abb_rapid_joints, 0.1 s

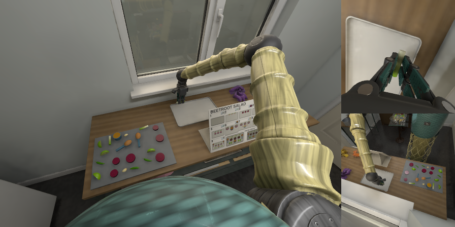R joints 105 32 38 78 -63 -53 -61, 863 -303 98, -2 0 -100, 100 2 -2, 15. Torso joints 829. Base. Head -15 48. Camera 126 -21 815, 65 -17 -74, -26 -97 0
MoveAbsJ [105.4,31.9,38.3,78.3,-62.5,-53.1,-60.8], vmax, fine, tool0;
g_MoveTo 14.8;
Set_torso [828.7];
Set_base [0.0,0.0,0.0];
Set_head [-15.0,48.0];

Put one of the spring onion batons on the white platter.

MoveAbsJ [101.9,31.8,39.3,72.6,-61.8,-53.1,-65.2], vmax, fine, tool0;
g_MoveTo 11.9;
Set_base [0.2,0.0,0.0];
